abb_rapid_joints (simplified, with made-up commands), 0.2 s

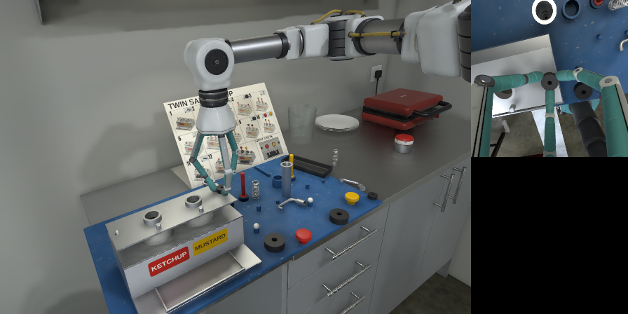R joints 71 81 -74 104 -94 89 34, 425 -412 152, 0 0 -100, -98 18 0, 20, tips 0 -17 199, 15 8 199, -14 9 199. Torso joints 498. Base. Camera 381 203 525, 1 -90 -43, -100 2 -6
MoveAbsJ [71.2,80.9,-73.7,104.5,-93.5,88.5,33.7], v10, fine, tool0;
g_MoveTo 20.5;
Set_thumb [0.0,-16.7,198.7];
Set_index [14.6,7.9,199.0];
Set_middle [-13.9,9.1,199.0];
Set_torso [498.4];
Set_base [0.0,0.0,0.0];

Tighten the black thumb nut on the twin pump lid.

MoveAbsJ [70.9,80.9,-73.2,104.3,-93.5,88.6,44.6], v10, fine, tool0;
g_MoveTo 5.0;
Set_thumb [0.0,-6.3,195.5];
Set_index [-2.7,-1.0,192.8];
Set_middle [2.1,-0.4,192.9];
